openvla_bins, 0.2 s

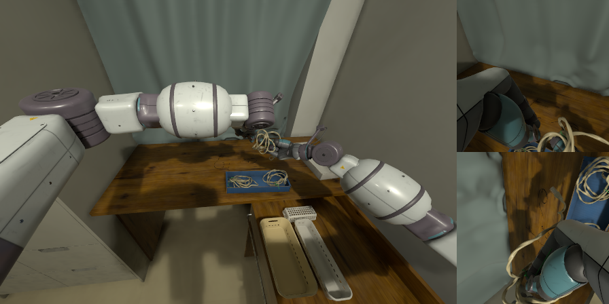R 151 -45 682, -91 -37 20, 2 43 90, 0, tips 19 49 154, 25 62 154, 9 56 79. L 93 -63 663, 36 50 79, 71 40 -58, 0, tips 19 -48 154, 26 -63 155, 8 -55 92. Base. Head 0 36. Camera 752, 0 -81 -58

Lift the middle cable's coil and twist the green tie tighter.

128 128 129 174 142 106 0 128 128 128 128 128 128 128 128 128 128 128 128 128 128 128 0 128 128 128 128 128 128 128 128 129 128 128 128 128 128
